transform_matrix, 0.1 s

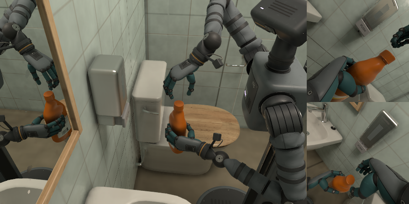R 364 1 1120, 0 0 -100, 94 34 0, 53, tips 15 13 124, 21 80 125, 4 81 125, -12 82 122, -27 83 109. L 365 2 954, 36 -93 0, -93 -36 0, 54, tips 15 -13 124, 20 -81 125, 3 -82 125, -13 -82 121, -28 -81 109. Camera 373 754 1696, 9 -77 -64, -99 -12 0
right matrix: -0.339 0.941 -0.003 0.364 0.941 0.339 -0.004 0.001 -0.003 -0.004 -1.000 1.120; gripper: 0.053; thumb: 0.015 0.013 0.124; index: 0.021 0.080 0.125; middle: 0.004 0.081 0.125; ring: -0.012 0.082 0.122; little: -0.027 0.083 0.109
left matrix: 0.003 -0.933 0.360 0.365 0.005 -0.360 -0.933 0.002 1.000 0.005 0.004 0.954; gripper: 0.054; thumb: 0.015 -0.013 0.124; index: 0.020 -0.081 0.125; middle: 0.003 -0.082 0.125; ring: -0.013 -0.082 0.121; little: -0.028 -0.081 0.109

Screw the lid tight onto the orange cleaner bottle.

right matrix: -0.339 0.941 -0.003 0.365 0.941 0.339 -0.004 0.001 -0.003 -0.004 -1.000 1.119; ring: -0.012 0.081 0.122
left matrix: 0.002 -0.933 0.360 0.365 0.005 -0.360 -0.933 0.002 1.000 0.004 0.004 0.955; gripper: 0.040; thumb: 0.020 -0.059 0.108; index: 0.020 -0.055 0.119; middle: 0.004 -0.067 0.122; ring: -0.013 -0.076 0.121; little: -0.028 -0.079 0.109
